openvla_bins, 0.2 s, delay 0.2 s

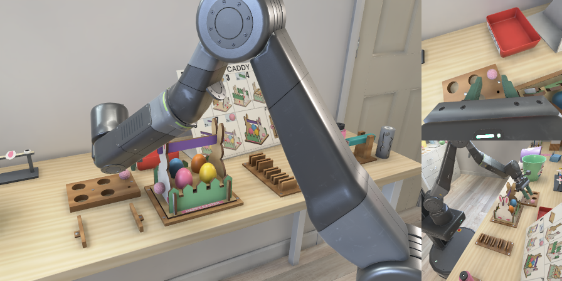R -231 68 891, -12 45 89, 98 -6 17, 44. Base. Camera 1269, 1 -92 -40

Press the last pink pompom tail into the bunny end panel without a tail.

125 136 143 128 128 128 102 128 128 128
